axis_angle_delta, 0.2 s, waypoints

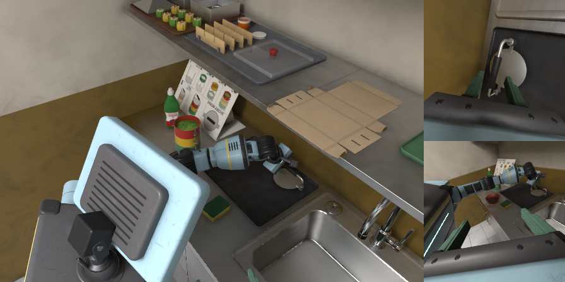R 360 -64 319, 2 95 -32, 100 -1 3, 110. L 757 454 93, 58 21 -78, -72 -31 -62, 44. Base. Camera 249 -407 1037, 17 74 -65, 98 -22 0

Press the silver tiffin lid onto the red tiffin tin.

right position: 0.0 0.0 0.0
left position: 1.2 0.5 -1.7; rotation: 0.16 -0.18 -0.97 0.2
base: 0.0 0.0 0.0
